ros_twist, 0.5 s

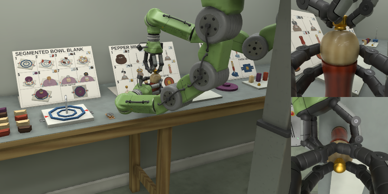R 602 83 191, 0 0 -100, 100 0 0, 0, tips 18 -9 141, 18 2 138, -18 15 145, -18 -16 145. L 601 66 128, 37 -92 14, -93 -38 0, 49, tips 18 32 146, 18 -33 146, -18 -29 146, -18 29 146. Base. Camera -634 949 603, 78 -52 -34, -55 -83 2

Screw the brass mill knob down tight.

right_twist: {linear: {x: 0.028, y: -0.019, z: 0.001}, angular: {x: 0.01, y: 0.00, z: -2.07}}
right_gripper: {position: 0.000}
right_thumb: {thumb_x: 0.000, thumb_y: -0.012, thumb_z: 0.007}
right_index: {index_x: 0.000, index_y: 0.014, index_z: 0.009}
right_middle: {middle_x: 0.000, middle_y: 0.017, middle_z: 0.013}
right_ring: {ring_x: 0.000, ring_y: -0.019, ring_z: 0.013}
left_twist: {linear: {x: 0.000, y: 0.000, z: 0.000}, angular: {x: 0.00, y: 0.00, z: 0.00}}
left_gripper: {position: 0.034}
left_thumb: {thumb_x: 0.000, thumb_y: 0.000, thumb_z: 0.000}
left_index: {index_x: 0.000, index_y: 0.000, index_z: 0.000}
left_middle: {middle_x: 0.000, middle_y: 0.000, middle_z: 0.000}
left_ring: {ring_x: 0.000, ring_y: 0.000, ring_z: 0.000}
cmd_vel: {linear: {x: 0.000, y: 0.000}, angular: {z: 0.000}}
